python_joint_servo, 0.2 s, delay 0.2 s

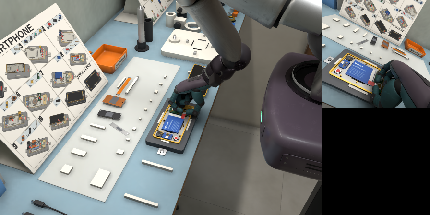R joints 9 76 -33 123 -47 -72 37, 361 -136 18, 1 22 -98, 100 -4 0, 2, tips 17 34 106, 19 58 108, 6 45 63, -10 42 56, -22 42 51. Torso joints 854. Camera 189 556 674, 25 -71 -66, -94 -34 1
arm.servo_j([0.161, 1.331, -0.579, 2.153, -0.819, -1.264, 0.649])
arm.gripper.move(0.002)
arm.move_thumb(0.017, 0.034, 0.106)
arm.move_index(0.019, 0.058, 0.108)
arm.move_middle(0.006, 0.045, 0.063)
arm.move_ring(-0.010, 0.042, 0.056)
arm.move_little(-0.022, 0.042, 0.051)
torso.move(0.854)

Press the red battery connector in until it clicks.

arm.servo_j([0.157, 1.319, -0.584, 2.164, -0.821, -1.264, 0.647])
arm.gripper.move(0.003)
arm.move_index(0.019, 0.059, 0.108)
arm.move_middle(0.006, 0.044, 0.069)
arm.move_ring(-0.010, 0.040, 0.059)
arm.move_little(-0.021, 0.039, 0.054)
